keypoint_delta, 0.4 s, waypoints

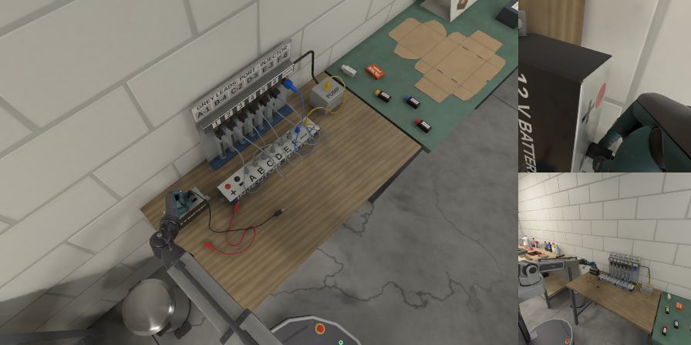R -272 1057 403, 62 46 63, -72 3 69, 0, tips 13 41 121, 16 63 122, 7 33 70, -8 29 64, -17 31 57. Base. Camera 1949, -2 90 43, 100 2 0

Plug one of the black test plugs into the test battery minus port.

R499497501504501495498502502t500500501i500499500m500499500r500500499l500500499 B500500500
